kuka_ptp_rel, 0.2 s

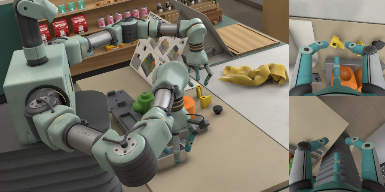R joints 97 60 -80 124 -123 127 2, 388 -280 211, 0 0 -100, -94 -34 0, 51, tips 0 -33 146, 28 17 146, -29 17 147. L joints 86 40 -90 60 -124 104 -54, 613 366 80, 0 0 -100, 75 -66 0, 51, tips 0 33 146, 29 -17 147, -29 -17 147. Torso joints 353. Base. Camera 231 -1276 950, 8 88 -48, 98 -15 -12

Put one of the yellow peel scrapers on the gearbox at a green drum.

R: GRIP(50.2)
L: PTP_REL {A1 -1.98, A2 -0.17, A3 0.45, A4 -0.39, A5 0.06, A6 -2.00, A7 0.74}
L: GRIP(51.3)
